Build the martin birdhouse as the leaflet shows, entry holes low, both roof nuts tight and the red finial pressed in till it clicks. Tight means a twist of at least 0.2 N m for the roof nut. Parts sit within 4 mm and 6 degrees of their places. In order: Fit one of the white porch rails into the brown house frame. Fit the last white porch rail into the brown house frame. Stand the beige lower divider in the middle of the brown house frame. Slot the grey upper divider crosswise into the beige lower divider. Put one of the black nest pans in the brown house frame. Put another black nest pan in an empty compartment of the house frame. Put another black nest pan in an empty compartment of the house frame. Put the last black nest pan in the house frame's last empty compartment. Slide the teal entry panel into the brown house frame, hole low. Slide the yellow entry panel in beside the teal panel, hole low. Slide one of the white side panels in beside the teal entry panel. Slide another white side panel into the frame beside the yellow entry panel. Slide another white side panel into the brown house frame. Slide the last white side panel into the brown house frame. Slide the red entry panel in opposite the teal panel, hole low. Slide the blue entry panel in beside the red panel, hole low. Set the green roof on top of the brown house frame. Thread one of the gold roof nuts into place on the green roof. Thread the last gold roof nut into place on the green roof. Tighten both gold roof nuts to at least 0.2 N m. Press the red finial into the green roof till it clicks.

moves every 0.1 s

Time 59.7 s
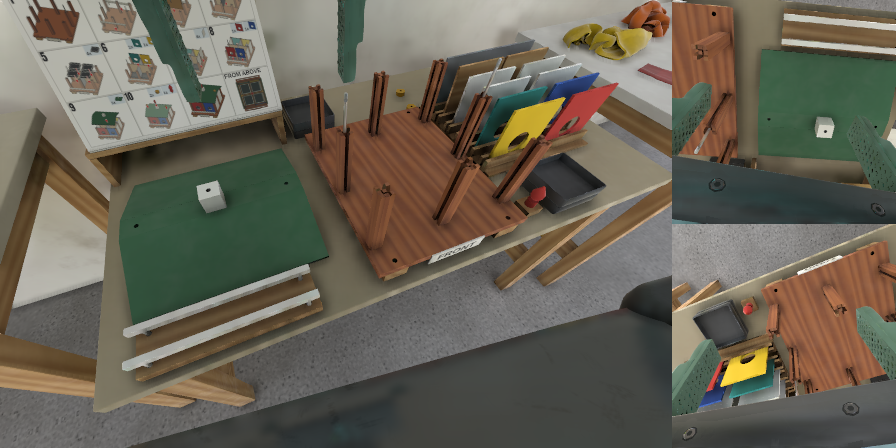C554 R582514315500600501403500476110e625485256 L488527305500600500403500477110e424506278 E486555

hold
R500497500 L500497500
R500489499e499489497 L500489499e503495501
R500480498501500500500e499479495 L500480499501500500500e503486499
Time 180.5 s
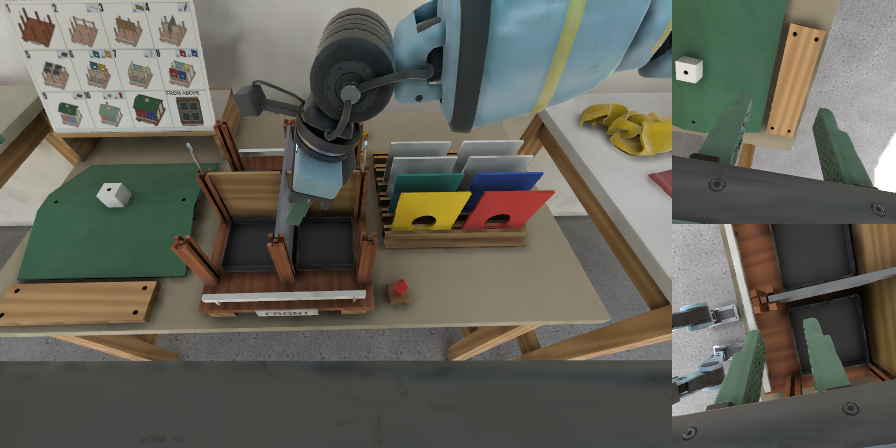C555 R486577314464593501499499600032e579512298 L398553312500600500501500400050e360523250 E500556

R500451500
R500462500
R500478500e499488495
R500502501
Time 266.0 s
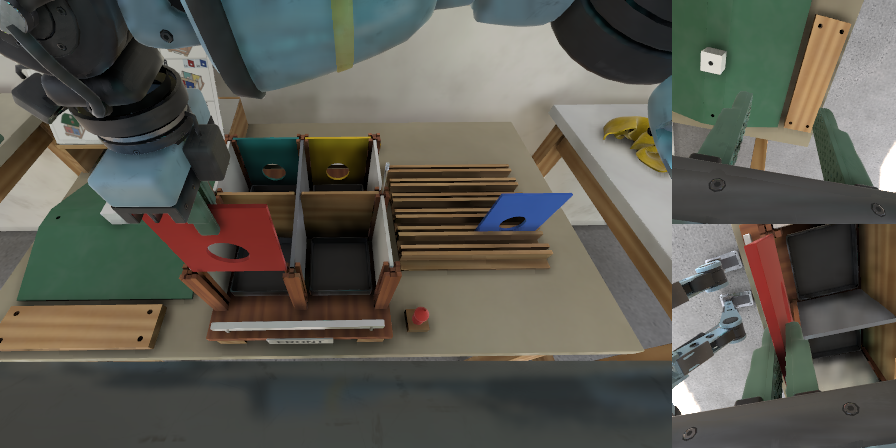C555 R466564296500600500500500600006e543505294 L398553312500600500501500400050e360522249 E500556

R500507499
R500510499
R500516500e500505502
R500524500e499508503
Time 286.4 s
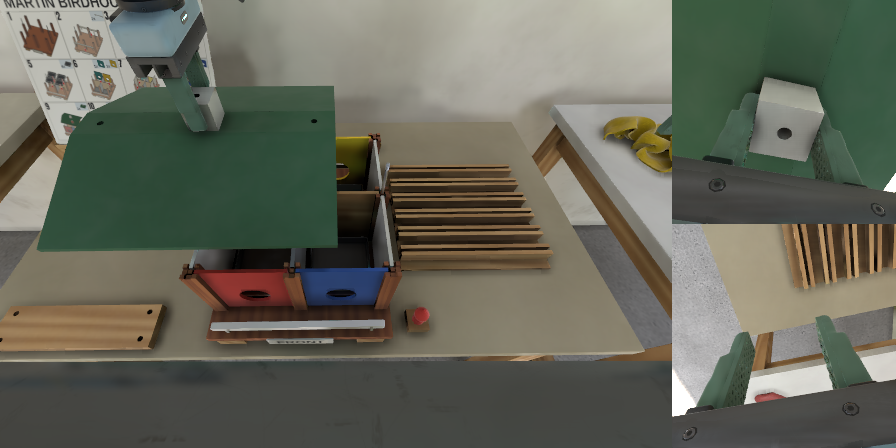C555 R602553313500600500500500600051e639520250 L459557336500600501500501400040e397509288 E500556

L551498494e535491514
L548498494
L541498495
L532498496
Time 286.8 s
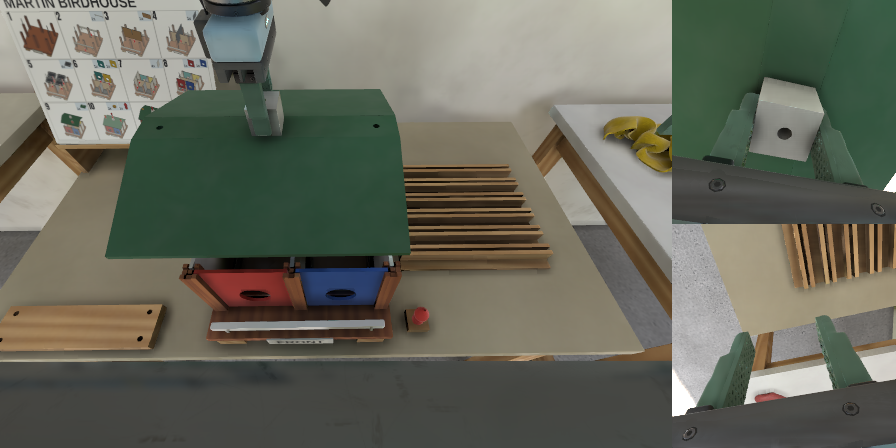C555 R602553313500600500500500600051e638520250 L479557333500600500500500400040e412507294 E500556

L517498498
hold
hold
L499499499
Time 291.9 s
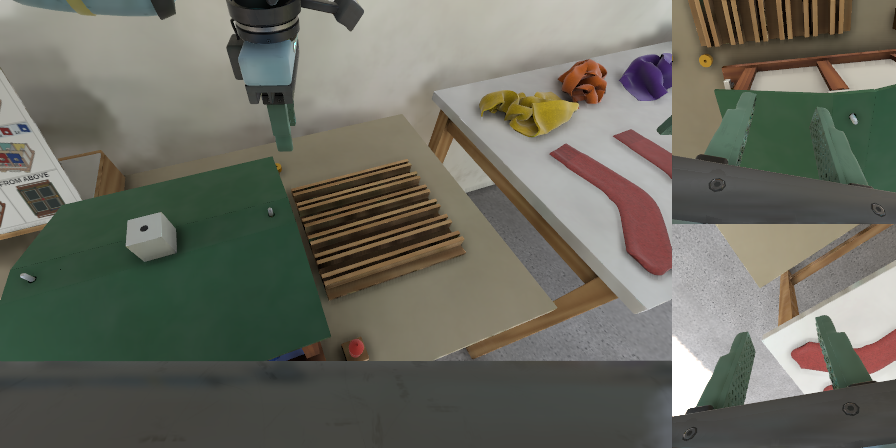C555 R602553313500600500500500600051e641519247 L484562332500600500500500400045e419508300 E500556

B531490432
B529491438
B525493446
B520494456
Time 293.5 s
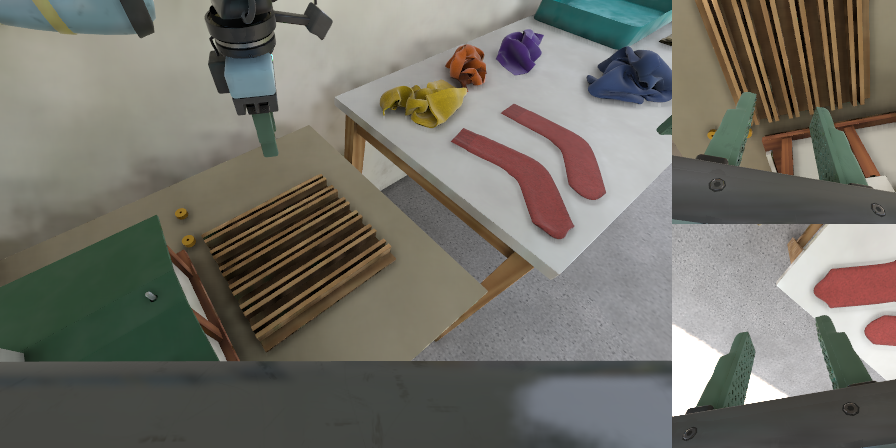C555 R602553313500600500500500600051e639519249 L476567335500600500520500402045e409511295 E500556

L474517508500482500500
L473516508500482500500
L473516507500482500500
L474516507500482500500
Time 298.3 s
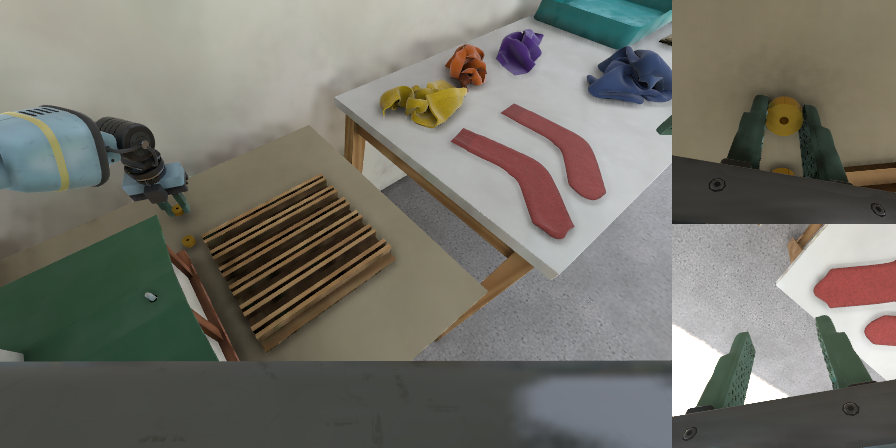C555 R602553313500600500500500600051e639519249 L406636356501600501597499526026e388545288 E500556

L500455500
L500451501
L500450501
L500450500
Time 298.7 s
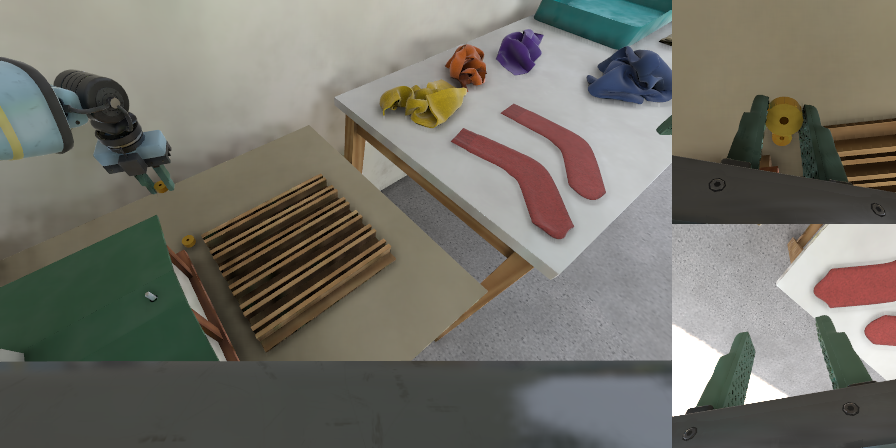C555 R602553313500600500500500600051e639519249 L406616356501600501597499526026e384534285 E500556

L500449500e496474493
L501449500e499474495
L502449500
L505450499
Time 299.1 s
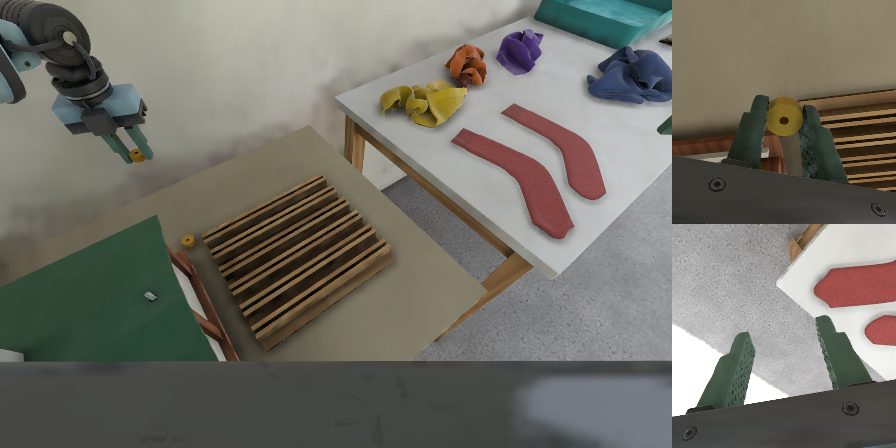C555 R602553313500600500500500600051e638519249 L406590356501600501597499526026e383524283 E500556

L511452497
L520456494
L528461492500501500500
L537470489500502500500
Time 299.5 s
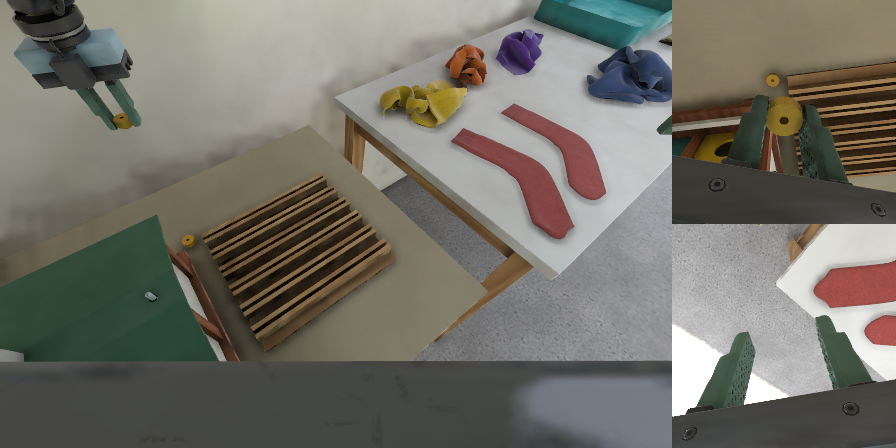C555 R602553313500600500500500600051e639519249 L414570353501600501597499525026e384515281 E500556

L543480486499502500500e511483502
L546489484499502500500
L547495484499502500500
L548499484500503499500
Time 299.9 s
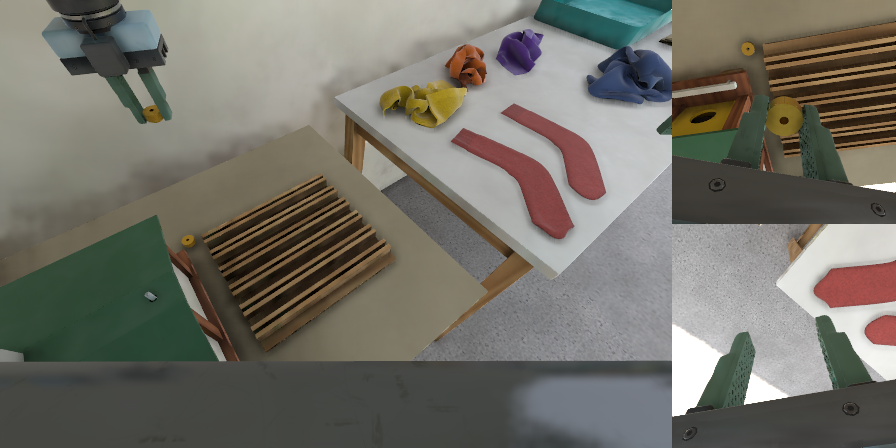C555 R602553313500600500500500600051e638519249 L434564346500600500598500522026e389509283 E500556

L548500484
L547500484500502500500
L545500485499502500500e522491510
L538500488499502500500
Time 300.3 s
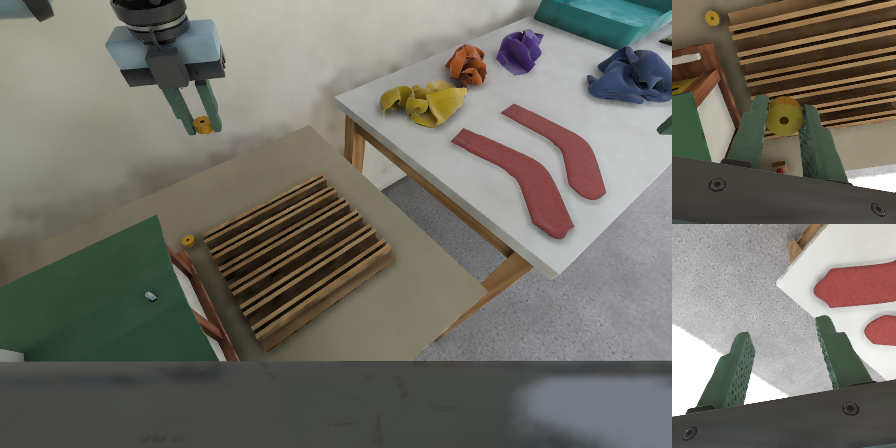C555 R602553313500600500500500600051e638519249 L455565339500600500598500519026e397506287 E500556

L529499490
L515500494
hold
hold
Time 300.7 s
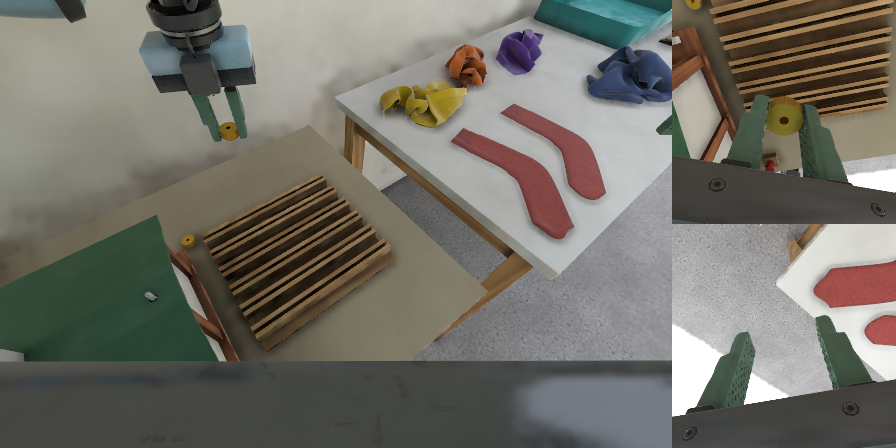C555 R602553313500600500500500600051e638519249 L463565336500600499598500518026e402505289 E500556

hold
B500500501
B500501507
B501502519
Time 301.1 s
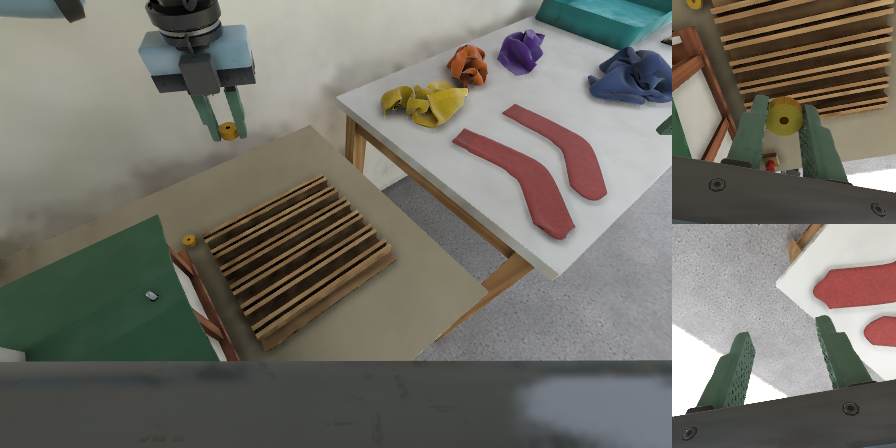C555 R602553313500600500500500600051e638519250 L462565336500600499598500518026e401505289 E500556

B502504532
L499500501 B503506544
B503507554
B503507563
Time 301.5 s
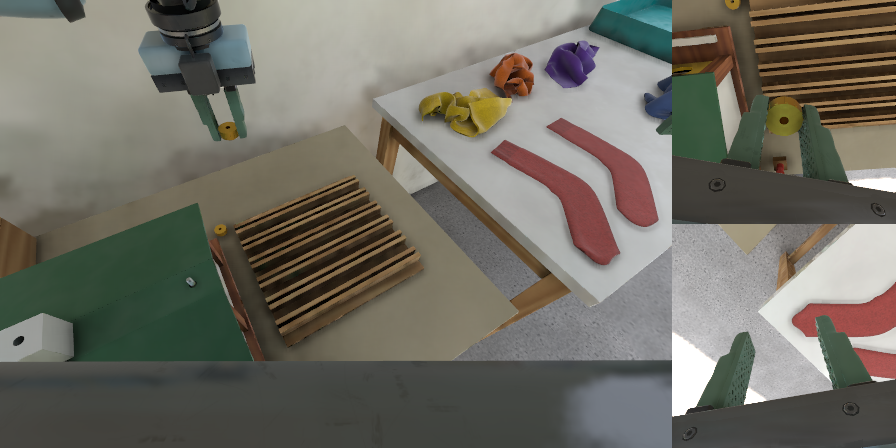C555 R602553313500600500500500600051e637519253 L462565336500600500598500518026e399505287 E500556

B504508569
B504509573
B504509573
B504509571
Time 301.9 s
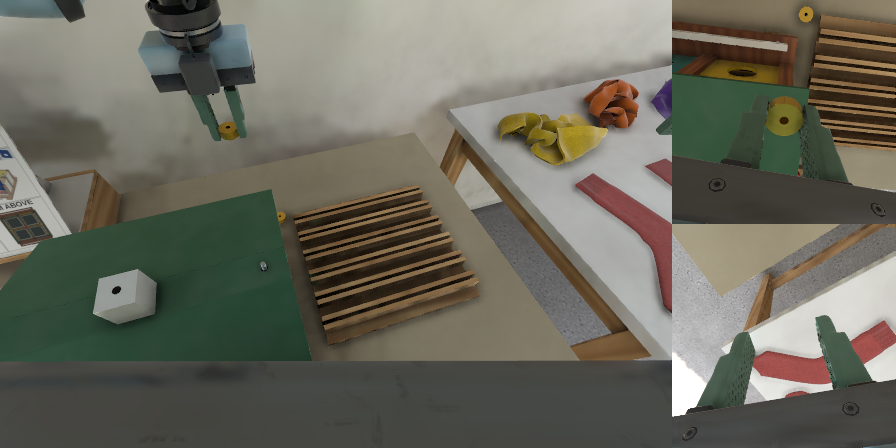C555 R602553313500600500500500600051e637519253 L463565336500600500598500518026e399505286 E500556

B504508568
B504507562
B503506553
B502506542
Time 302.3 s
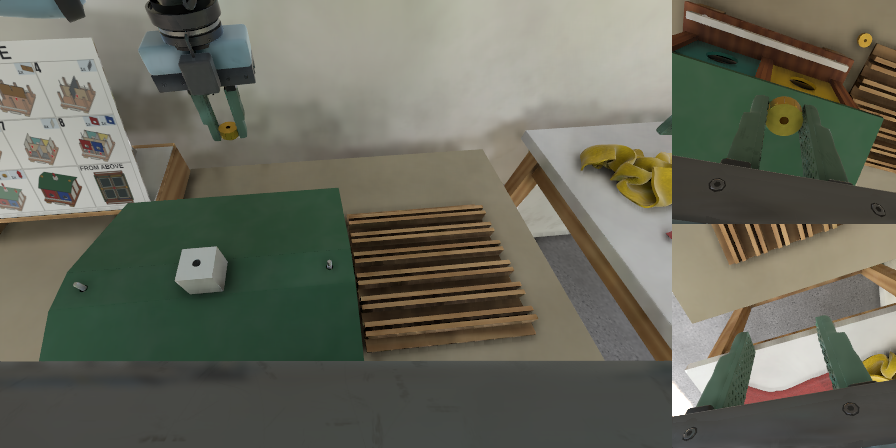C555 R602553313500600500500500600051e639519249 L463565336500600499598500518026e402505289 E500556

B502504530
B501502517
hold
hold
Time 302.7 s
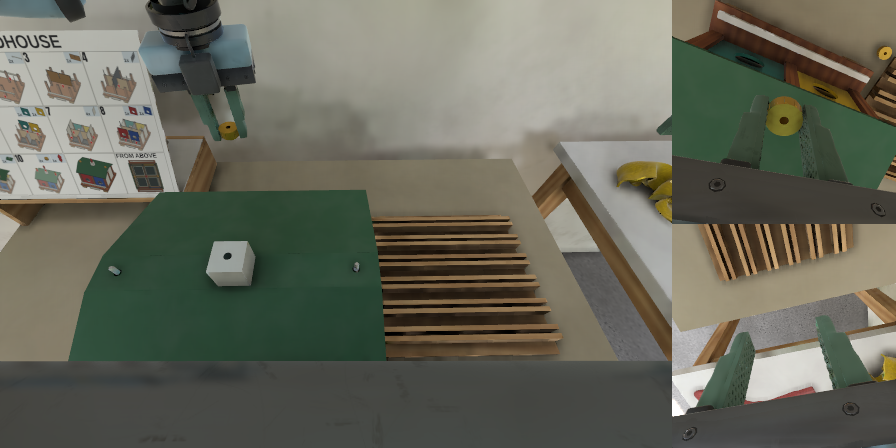C555 R602553313500600500500500600051e639519249 L463565336500600499598500518026e402505289 E500556

hold
hold
hold
R488504506
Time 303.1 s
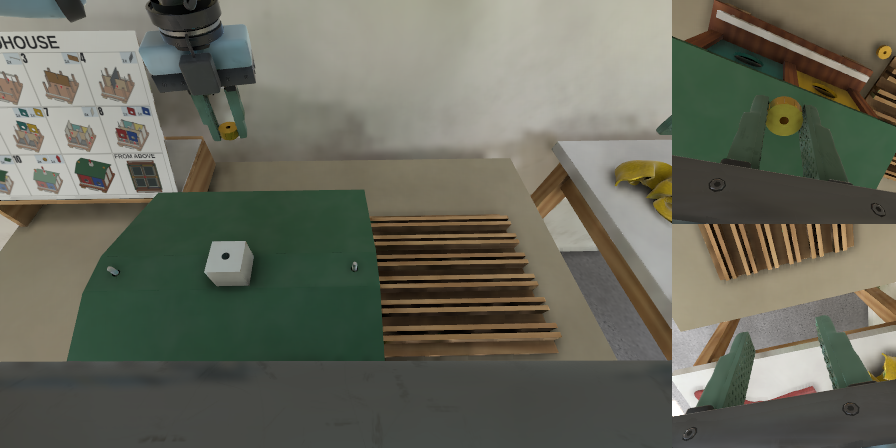C555 R602553313500600500500500600051e639519249 L463565336500600499598500518026e402505289 E500556

R474508512
R464512516500501500500
R459513519
R456514520500501500500e478489531
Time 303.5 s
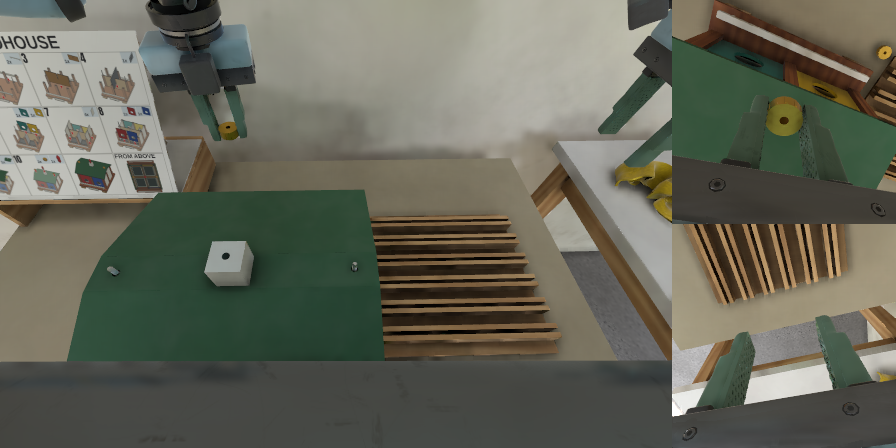C555 R588558320500600500501500600051e633516260 L463565336500600499598500518026e402505289 E500556

R455514520e475490532
R454514520500501501500e472493533
R454515521e470495532
R454515521501501501500
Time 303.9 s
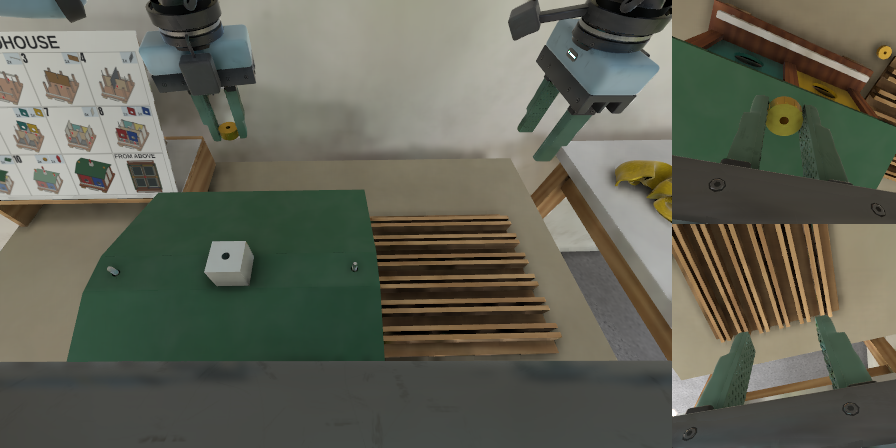C555 R568564329500600499503501600051e620512275 L463565336500600499598500518026e402505289 E500556

R454514520501501500488
R455514520500501500500
R455514521500501501500
R455514521501502501500
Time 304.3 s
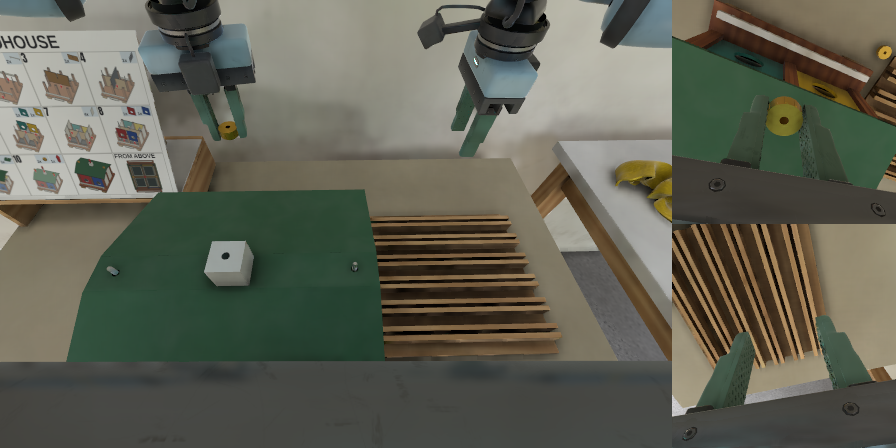C555 R548570339500600499505501600051e604513288 L463564336500600499598500518026e402505289 E500556

R455515520e458503522
R456518519500501500500
R457521519500502500500
R461527518
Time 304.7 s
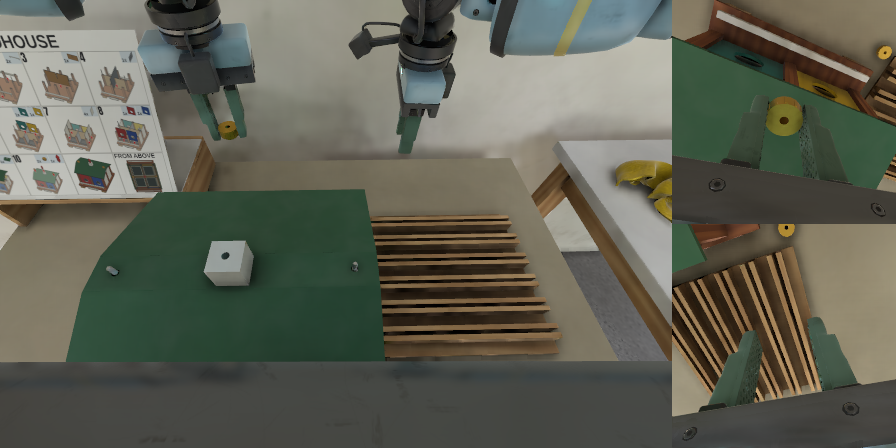C555 R528578348500600499508501600039e584517298 L463564336500600500598500518026e402505289 E500556

R466534516
R473541512
R479545509
R487548506
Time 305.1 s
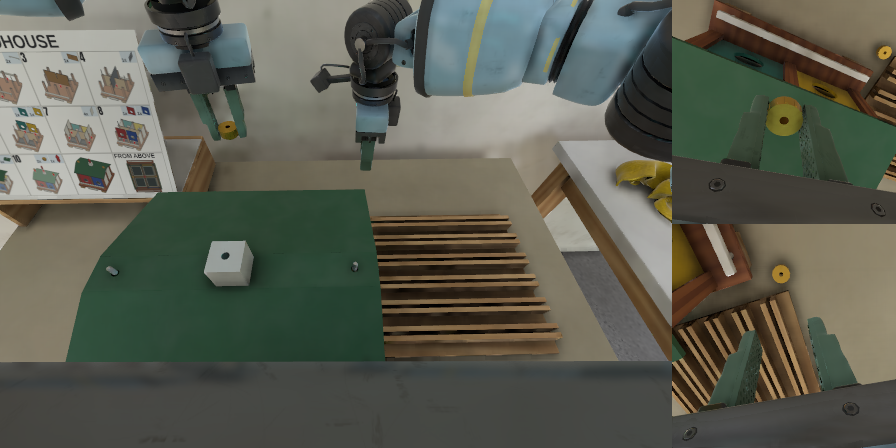C555 R516595354500600499508501600039e570528303 L463564336500600499598500518026e402505289 E500556

R493551504
R498550502
R500547500
R500540499
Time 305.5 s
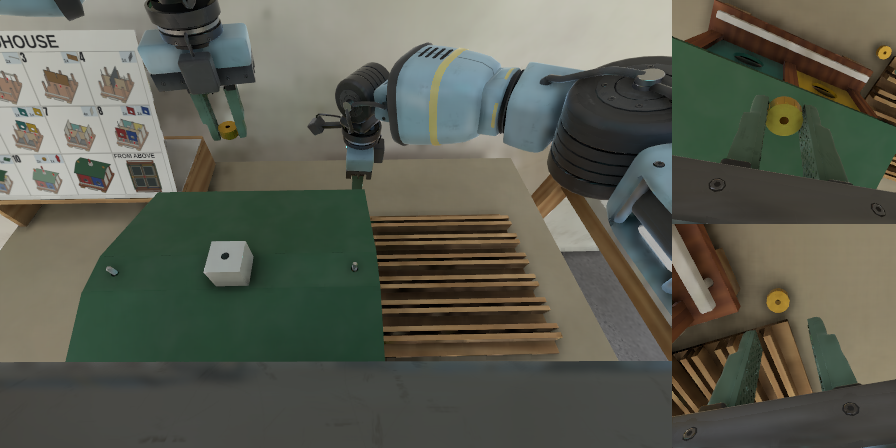C555 R514617355500600499508501600039e565541303 L463564336500600499598500518026e402505289 E500556

R500532500e494516498
R500517500e496507499
hold
R500500500
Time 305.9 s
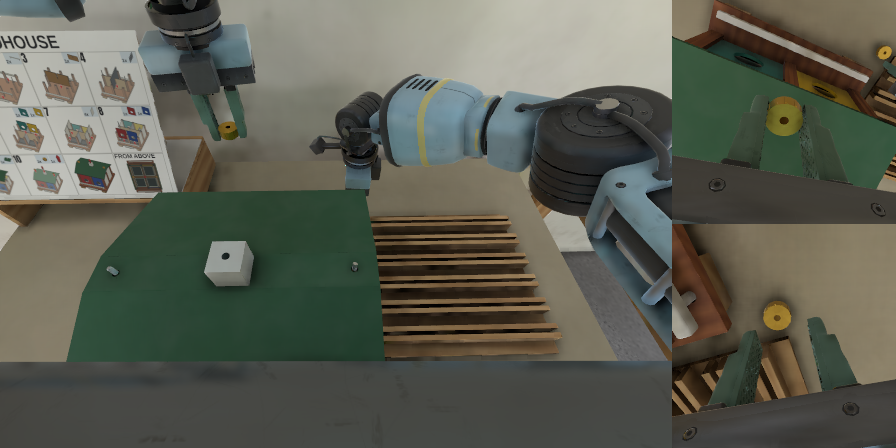C555 R514626355500600499508501600039e563545303 L463565336500600499598500518026e402505289 E500556

hold
R500502499
R502511496500500501500
R503520493
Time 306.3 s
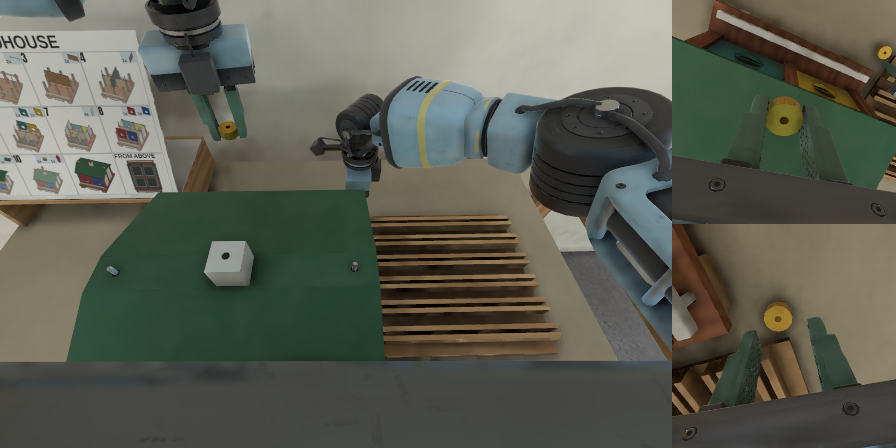C555 R514628354500600500508500600039e564546303 L463564336500600499598500518026e402505289 E500556

R502525494
R500525498
R500521499
R500515500
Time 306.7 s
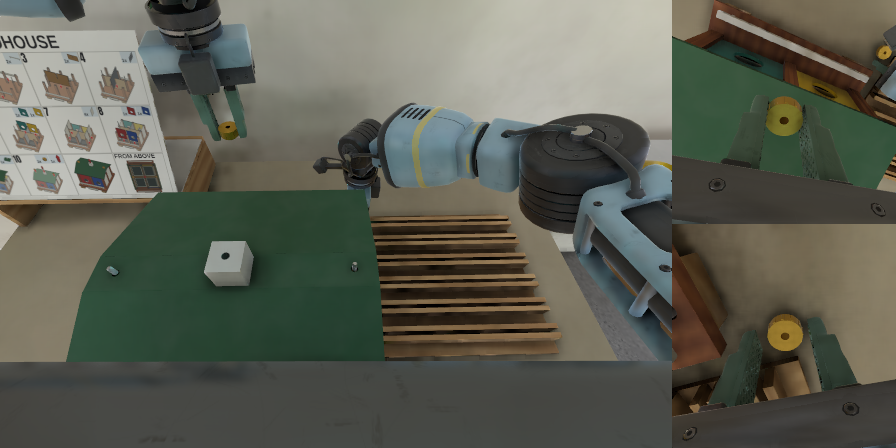C555 R515637353500600499508501600039e563553302 L463564336500600499598500518026e402505289 E500556

R500507500
R500502500
hold
R500500500500500500462
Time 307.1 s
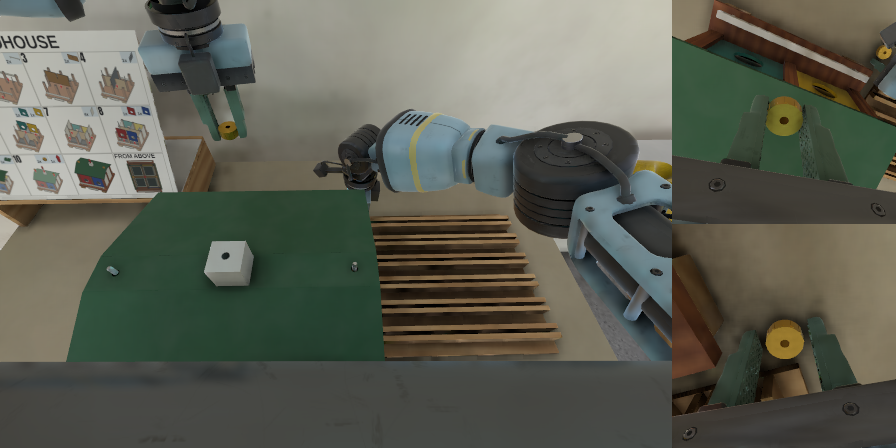C555 R515640353500600500508500600039e562554302 L463564336500600499598500518026e402505289 E500556

hold
hold
hold
R500498500
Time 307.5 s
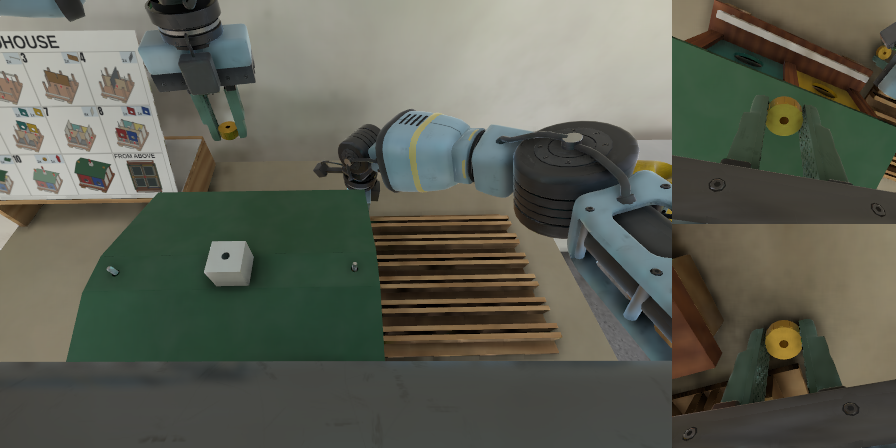C555 R515640353500600499508501600026e562554302 L463564336500600499598500518026e402505289 E500556

R500490502
R500481504
R500475503
R500471500
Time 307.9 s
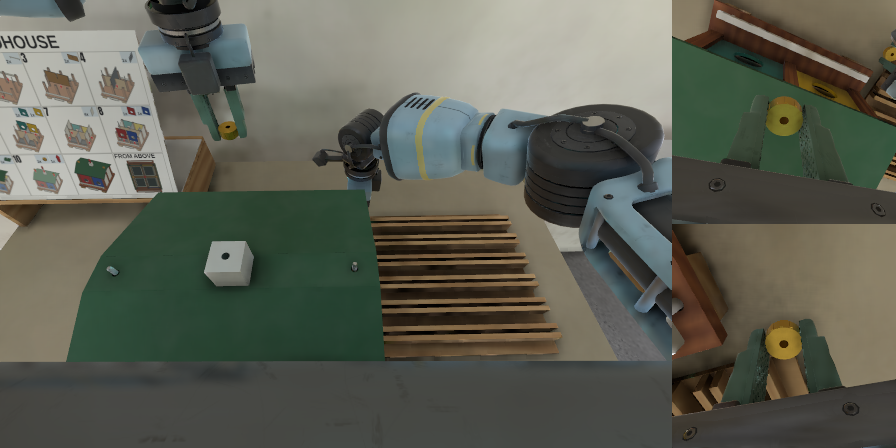C555 R515631354500600500508500600026e564550303 L463564336500600499598500518026e402505289 E500556

R501464500
R501460500
R501456501
R500454500e505471500
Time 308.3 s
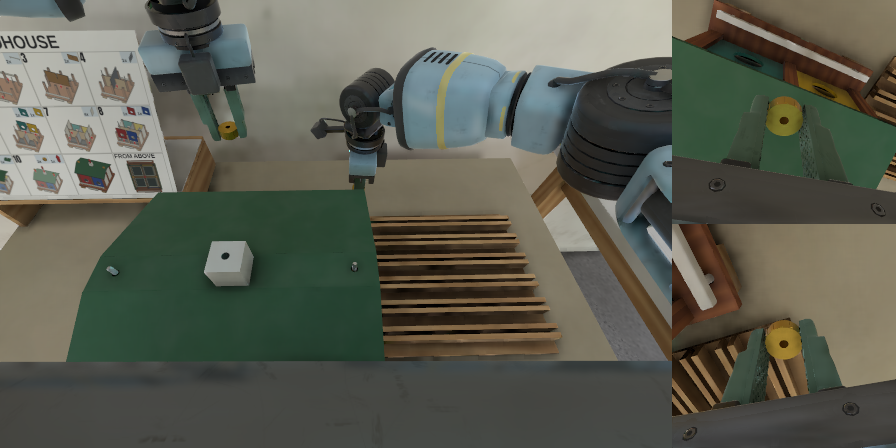C555 R515613354499600500508500600026e568539303 L463564336500600499598500518026e402505289 E500556

R500453500
R500454500
R500453500
R501453501500500499500
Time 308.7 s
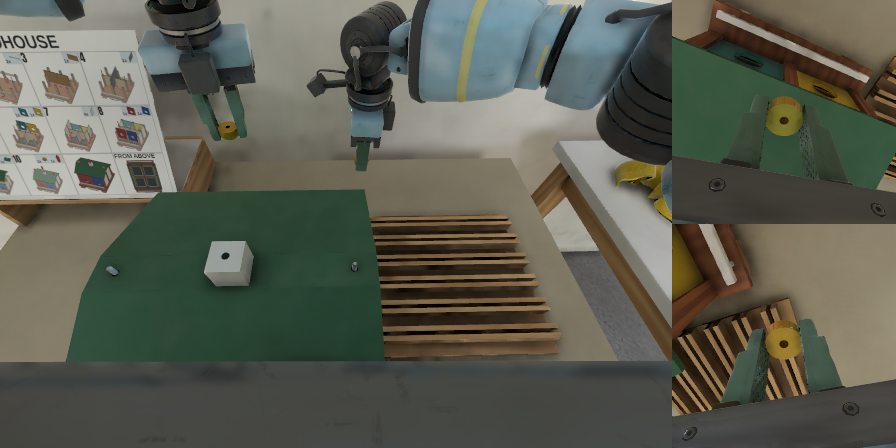C555 R515595354499600500508500600026e570527302 L463564336500600499598500518026e402505289 E500556

R501456501
R500459500
R500464500
R500473500
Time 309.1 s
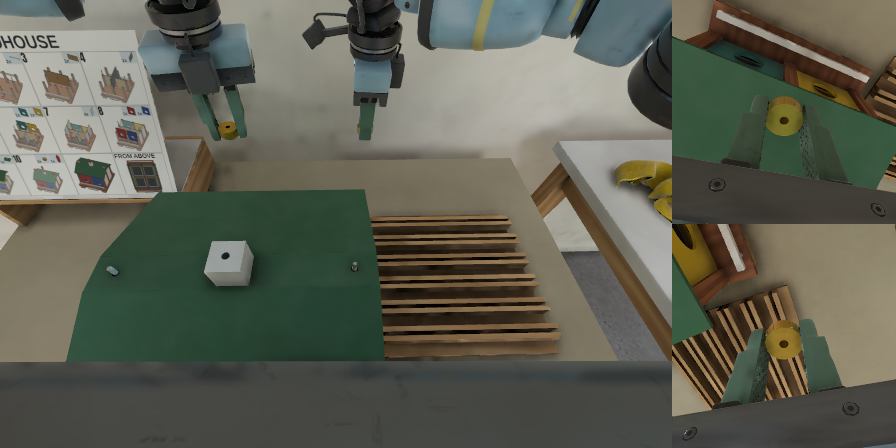C555 R515575354500600500508500600026e570519301 L463564336500600499598500518026e402505289 E500556

R500485500
hold
hold
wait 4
R501500500
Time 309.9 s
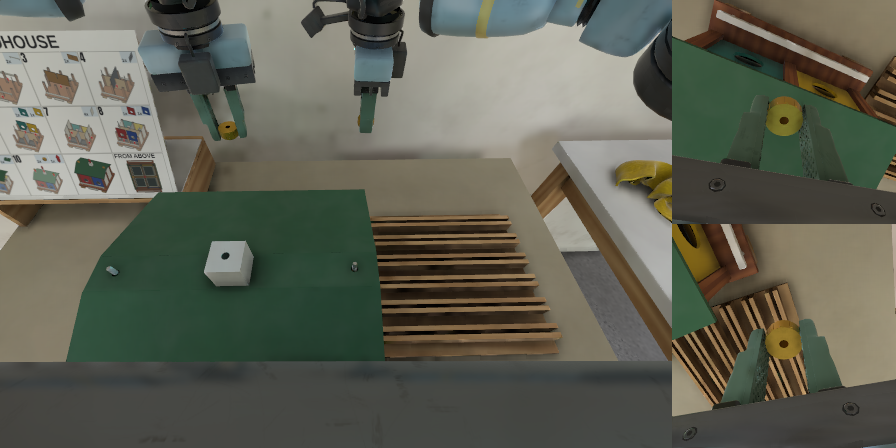C555 R515573354500600500508500600026e569517300 L463564336500600499598500518026e402505289 E500556

hold
R500500500
hold
B499500500
B494503500
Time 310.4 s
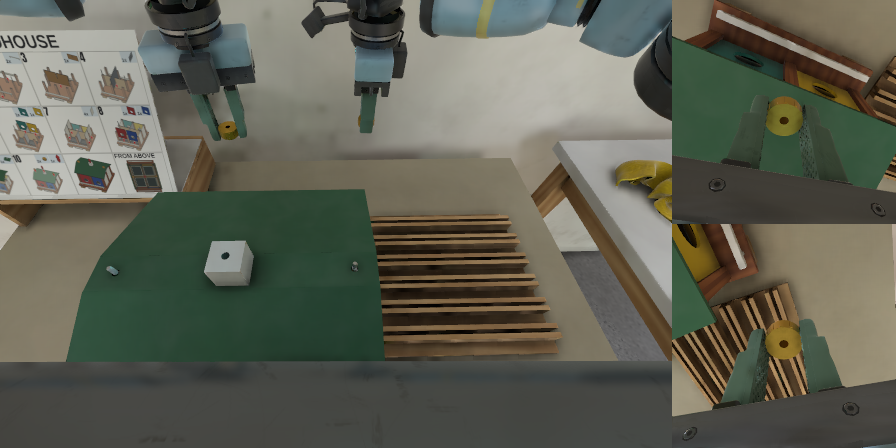C555 R515573354500600500508500600026e570517300 L463564336500600499598500518026e402505289 E500556

B484510500
B472517500
B462523501
B454527501
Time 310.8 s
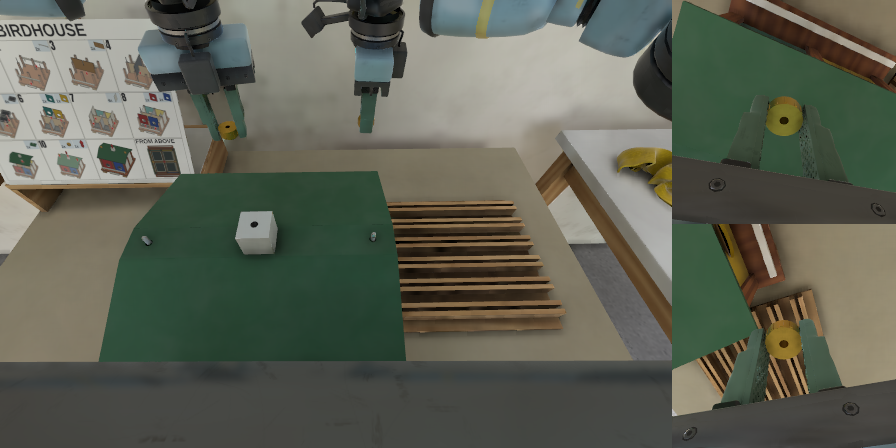C555 R515573354500600499508501600026e571517303 L463564336500600499598500518026e403505291 E500556

B450530501
B448531501
B449530501
B452528501
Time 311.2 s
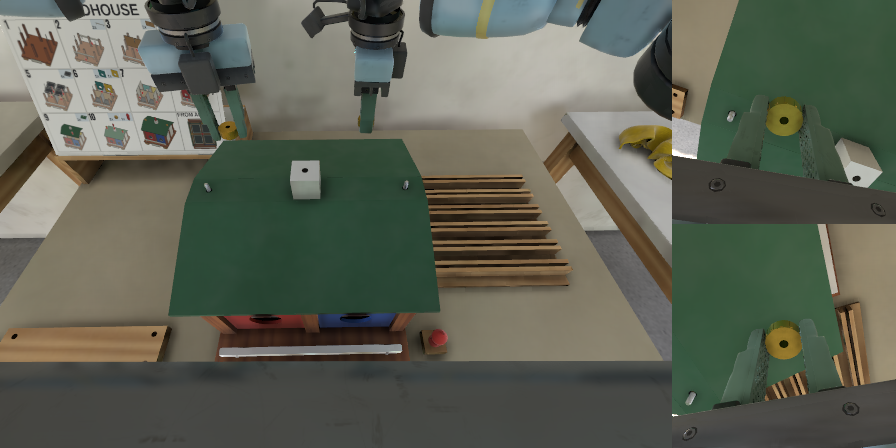C555 R515573354500600500508500600026e571517303 L463564336500600500598500518026e404505292 E500556

B460524501
B469519501
B478513500
B489506500
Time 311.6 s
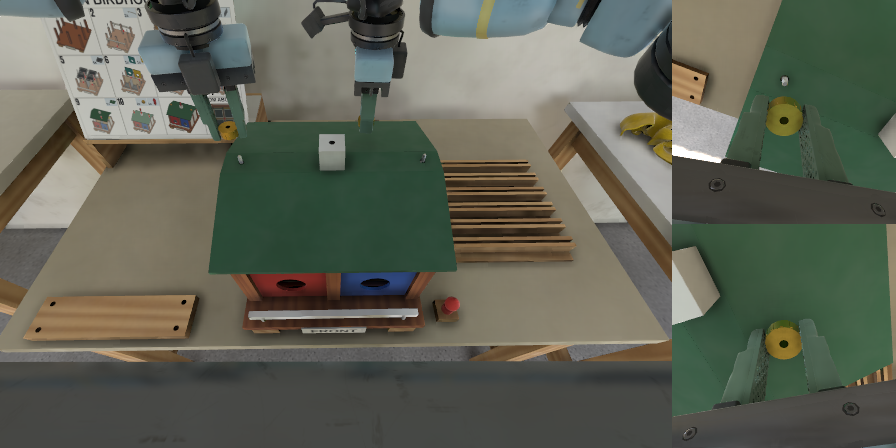C555 R515572354500600500508500600026e570517302 L463564336500600500598500518026e402505290 E500556

hold
hold
hold
hold
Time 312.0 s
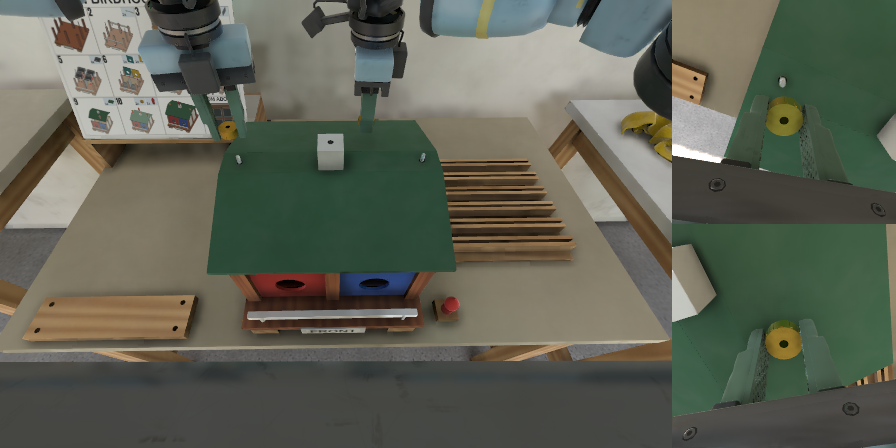C555 R515573354500600499508501600026e569517300 L463564336500600499598500518026e402505288 E500556

hold
hold
hold
R510497495 L503505495
